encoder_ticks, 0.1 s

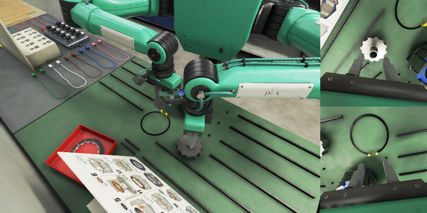R joints 100 23 -95 111 -82 85 -82, 482 -20 938, -1 0 -100, -18 -98 0, 44. L joints 102 34 -98 101 99 -87 -4, 580 130 952, 1 1 -100, -94 -35 -1, 46. Torso joints 552. Base. Camera 877 215 1418, -56 -36 -75, -51 86 -3
3182,2312,966,3311,1117,3021,1112,44,3209,2435,930,3197,3173,1060,2007,46,552,0,0,2048

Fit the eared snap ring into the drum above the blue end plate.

3174,2311,962,3305,1105,3018,1100,44,3209,2436,930,3200,3171,1062,2010,46,553,0,0,2048
